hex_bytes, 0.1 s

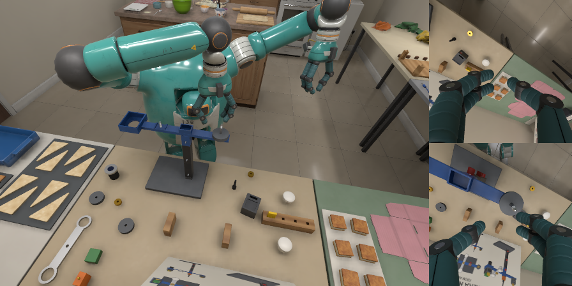R 17 414 493, 3 100 -1, 95 -3 31, 46, tips 0 -32 145, 12 31 147, -12 31 147. L 353 382 627, 8 98 -19, 94 -1 35, 19, tips 0 19 145, 12 -18 147, -12 -17 146. Base. Camera 805, 3 73 68, 100 -4 0

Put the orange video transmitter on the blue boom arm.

76D6CB7DD80580783FA4F80080C8018007F18018007EE801800800800800800800D94800800800800800800800800800800800800
